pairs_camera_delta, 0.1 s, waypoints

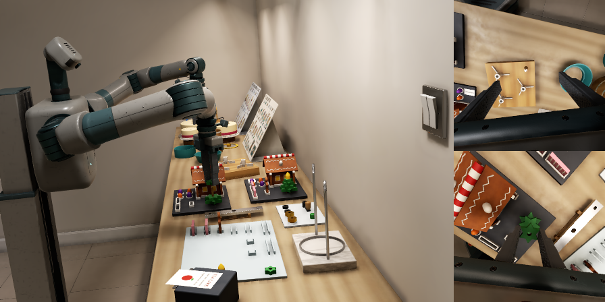R -55 106 1903, 8 97 23, 56 15 -82, 39. L -116 -121 2360, 8 97 23, -40 -18 90, 128. Base. Camera 643, -8 -97 -23

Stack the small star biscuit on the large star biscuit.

R: position x=+0 y=+2 z=+0 grip=-2 | L: position x=+0 y=+0 z=-1 rotation rx=+0.4 ry=+0.4 rz=+0.1 | base forward=+0 left=+0 turn_left=+0.0
